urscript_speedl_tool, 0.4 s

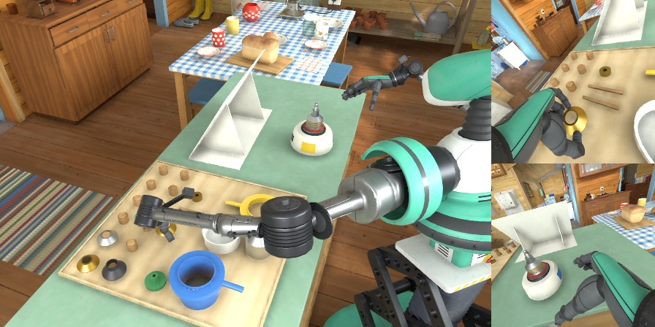R 412 719 1254, -57 65 -50, -68 -4 73, 96, tips 15 -12 123, 21 106 124, 4 106 125, -13 107 122, -28 104 102. L -223 822 726, 18 98 9, 50 -1 -87, 32, tips 16 -15 108, 16 -79 109, 6 -45 63, -10 -43 56, -22 -41 51. Base. Camera 858, 0 63 78, 100 0 0

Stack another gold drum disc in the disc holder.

speedl(in_tool([0.000, 0.000, 0.000, 0.00, 0.00, 0.00]), a=5) # right
rq_move(0) # right
set_thumb([0.000, 0.000, 0.000]) # right
set_index([0.000, 0.000, 0.000]) # right
set_middle([0.000, 0.000, 0.000]) # right
set_ring([0.000, 0.000, 0.000]) # right
set_little([0.000, 0.000, 0.000]) # right
speedl(in_tool([0.001, 0.001, -0.012, 0.00, 0.00, 0.00]), a=5) # left
rq_move(212) # left
set_thumb([0.000, 0.000, 0.000]) # left
set_index([0.000, 0.000, 0.000]) # left
set_middle([0.000, 0.000, 0.000]) # left
set_ring([0.000, 0.000, 0.000]) # left
set_little([0.000, 0.000, 0.000]) # left
set_base([0.000, 0.000, 0.000])
